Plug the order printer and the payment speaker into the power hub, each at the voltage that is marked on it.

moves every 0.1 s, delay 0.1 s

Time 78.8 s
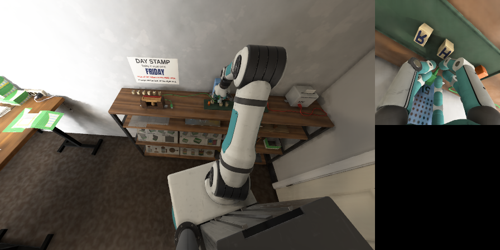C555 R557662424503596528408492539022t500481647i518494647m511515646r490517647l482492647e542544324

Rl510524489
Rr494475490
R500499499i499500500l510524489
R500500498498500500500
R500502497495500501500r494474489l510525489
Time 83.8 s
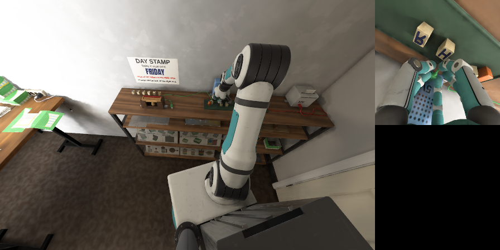C555 R557662425505592539409488540023t500481647i515496646m511515647r488518648l479494648e542542321

Rt500502500i498500499m499499500r492477492l509522491
R500498501i499500500r496482494l510516494
R500499502r496481493l511517493
Ri499500500r497480493
Rt500499500i499500500m501500500l511518492
R500499500t500495499i503498499m503503499r493483493l507517492
R500500499t500492499i507497499m505506499r490487493l503516492
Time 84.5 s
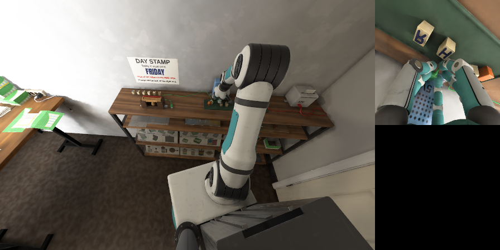C555 R557662425505592539409488540021t500482647i517495647m511514647r489517648l481492648e542542321

R500500498t500490500i512496499m506509500r487490493l498515492
R500500497i513496500r487492494l497514493
R500498497i510497501r487492496l497514495
R500497498i503499501r489492497l499513496
R500493497i499501501r491492498l501512497
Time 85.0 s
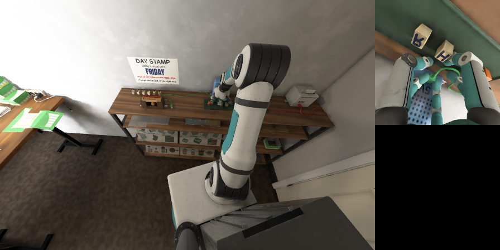C555 R557663424505592539409488540040t500472647i530490646m517523647r482520644l473494644e542542321

R500488497i497501501r492492498l501511497
R499484496501500500500r493492498
R498481495502500500500t500498500i501500500m501501500r494493498l502509497
R494480492503499500500t500494500i504499500m503504500r500506502l496495502
R488480491503499500500t500491500i508498500m505507500r502513503l492488503
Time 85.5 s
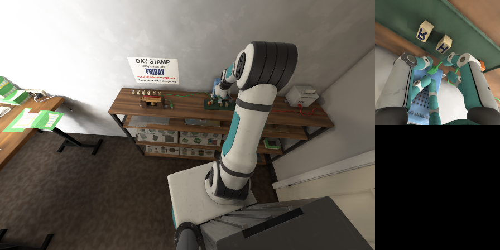C555 R556655422505591542409487539045t500470647i529491647m518524647r474517644l472501643e540538314

R480482491501508505500t500490500i509497500m506508500r500514503l490488503
R473486492500519511500t500494500r501511501l493491502
R470489493499525514500
R470492494498526514500
R470494495498526514500l499499500
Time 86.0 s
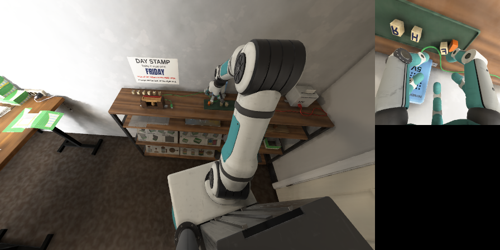C555 R541648419502591540430472566063t500460647i538488647m523532647r477532646l463488647e536535308

R470495496498526514500
R470495497497526514500
R470496498497526513500
R471497499497527512500
R472497500497527512500
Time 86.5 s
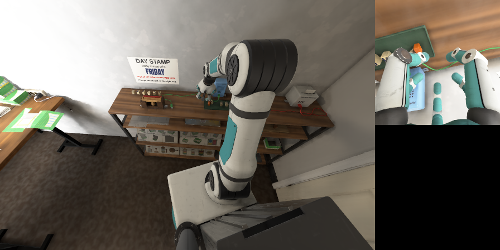C555 R525646417499593536479465591064t500460647i538488647m523532647r477532646l462488647e532535308

R472497500497527512500
R472497501497527512500
R473498502497528511500
R474498502496528510500
R475499502496528510500
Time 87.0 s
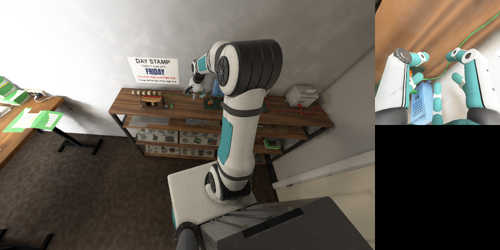C555 R509645418497595531534472590064t500460647i538488647m523532647r477532646l462488647e527537311

R476499502497529510500
R477499503497529509500
R477500502497529509500
R478501503497530508500
R478501502497530508500
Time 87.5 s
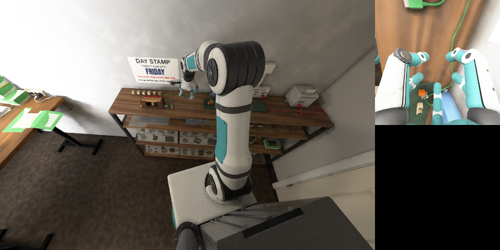C555 R496646420498596527580486558064t500460647i538488647m523532647r477532646l462488647e523540315

R479502502497530508500
R481502501497531507500
R481503501497531506500
R481504501497531506500
R482505500497531506500
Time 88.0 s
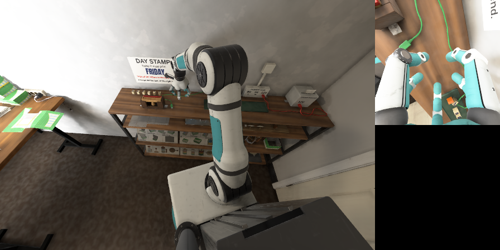C555 R485648421500598522600499505064t500460647i538488647m523532647r477532646l462488647e517544320

R483506498498531505500
R483507498498530504500
R484508498498528504500
R485510498498520503500
R486511498498511501500
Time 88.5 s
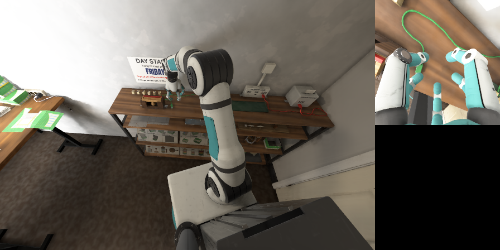C555 R475652420503599517589505455064t500460647i538488647m523532647r477532646l462488647e512548325

R489510499
R492507500
R497504500
R500501500
hold
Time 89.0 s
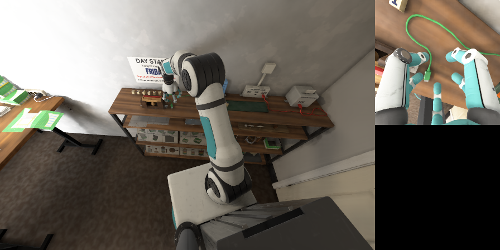C555 R471656420503599515587505452064t500460647i538488647m523532647r477532646l462488647e509551327

hold
R500503497t500503500i497501500m498498500r501498500l503501500
R499507495t500506500i495502500m497496500r503496500l505502500
R498512495m497496500
R499515495t500505500i495502500m497496500r503497500l505501500
R500514496t500501500i499500500m499499500r501500500l501500500
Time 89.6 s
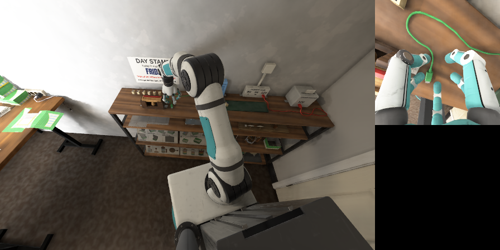C555 R470661419503599515587505452054t500466647i534489647m521529647r479529646l466489647e508552328

R500511497t500505498i494502498m496495498r503496498l506502498
R500508498t500501500i498500500m499499500r500499500l501501500
R501504498t500502500i497501500m498498500r502497500l503501500
Rt500503501i497501501m498497501r501498501l503501501
R501499499500500501500
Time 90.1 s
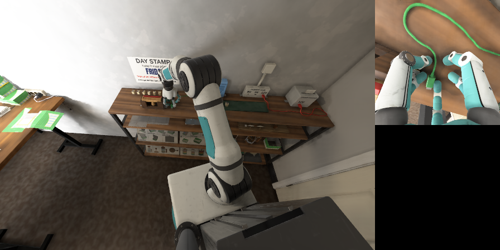C555 R470666418503599515587505452047t500469646i529490646m518526646r481526646l470490646e507553328

Rr502497500l503501500
Rt500503499i496501499m498496499r502497499l504501499
Rt500501500i499500500m500499500r502498500l501500500
Rt500501500i498501500m499499500r500499500l501500500
Rr499500500
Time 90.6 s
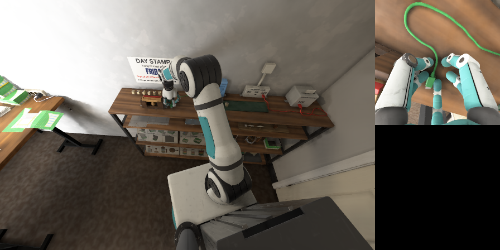C555 R470666418503599515587505452039t500473646i526492647m516521646r484523646l474491646e508553328

R501499499t500504498i494502498m496495498r503496498l505502498
Rt500501500i499500500m500499500r501498500l501501500
Rt500501500i499500500m500499500r500500501l499500500
R501499498t500500501r501498501l498500501
Rt500502499i497501499m498497499r501498499l503501499
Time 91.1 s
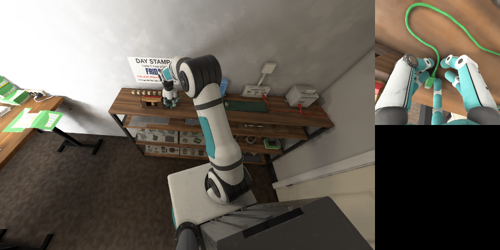C555 R470666418503599515587505452035t500475646i523493646m515520646r484522646l475492646e508553328

Rt500505497i492503496m495493496r505493496l509503496
Rt500505498i492503497m495493497
R501499499t500506498i491503496m495493496r505492496l510504496
R501499498m496495498
Rt500503499i495501498m497496498r502492497l507505497
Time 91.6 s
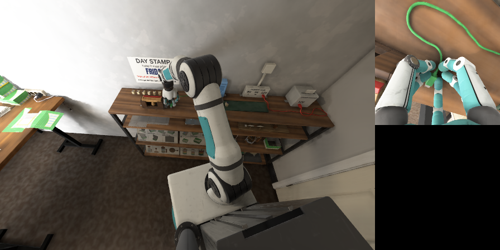C555 R470666417503599515587505452020t500482644i514496643m509512642r490519644l483491644e508553328

Rt500502499r502493497
Rt500494504i511496506m506509505r495501504l493502504
Ri514496506r494501504l491502504
Rt500494503r493500504l491503504
Ri504499501l495503502
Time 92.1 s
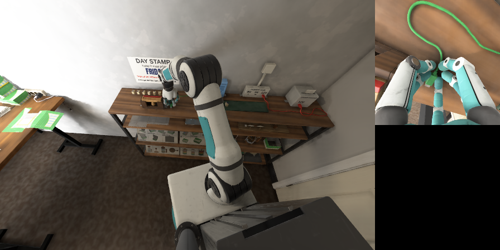C555 R470666417503599515587505452028t500478647i522493647m512517646r487520647l478491647e508553328

Ri499500500
Ri498501499l499503500
Ri498501499r498498500
Rt500502500i497501499m499499500r500497499l502502499
R502495499t500503499i495501498m498496499r504493497l507503497
R503490498501500501500t500506497i491503496m495493496r507489494l512504494
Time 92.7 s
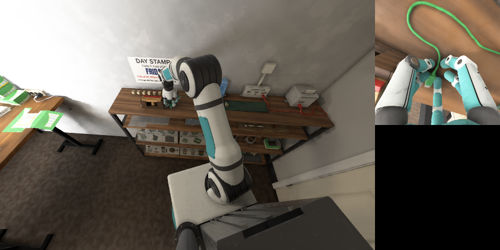C555 R470665417503599515587505452029t500478647i521493646m513518646r486519648l477492648e508552328

R507481500503501501500t500500501i500500501m500500501r501498499l503502499
R511474502503500501500t500498501m501502501l501503500
R517468506503494501500i504499502r496499500
R523466508504487499500t500501500i500500501m500500501r498497500
R528468508504480497500i499500500l502504499
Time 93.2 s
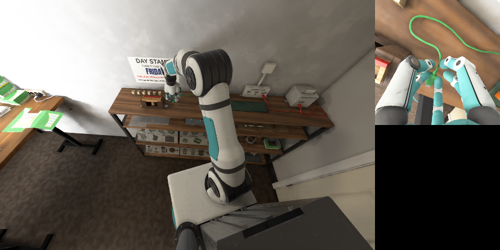C555 R477651419500598521591509460027t500479647i520494647m512517647r488519647l479491647e514545322

R531472508503474495500r500496499l503504499
R533477508502472494500r500495499
R534480507502473493500l503505499
R536482505501473493500r500494498l504505498
R537484504501473493500t500501500i498501500m499499500r500496499l503504499
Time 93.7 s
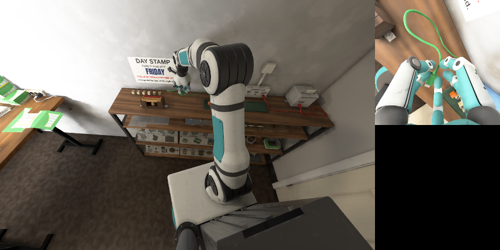C555 R494639424499597525600499510025t500480647i519494647m512516647r488519648l480492648e522541317

R539487503501473492500t500503499i495502498m497495498r503493497l507504497
R540489502501473492500t500506497i491503495m494491495r506489494l511505494
R541490501500474492500t500500501i501500500m501500500r500495499l502503499
R542491500500474492500t500498501i503499502m502503501l500504500
R543493499500474492500
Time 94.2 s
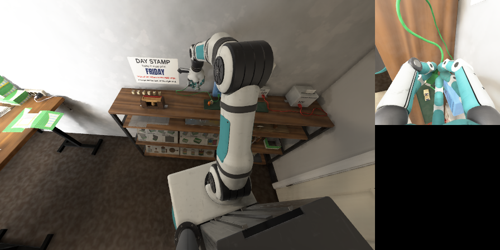C555 R516633425500597526581485556020t500482646i516495646m510513646r491518647l482491647e529538314

R544494499499475492500r497495499l500506499
R544496498499475492500r497494499l501507499
R545497498499474493500
R546498496499475493500r497493498l502507498
R547498496498475492500l503508497
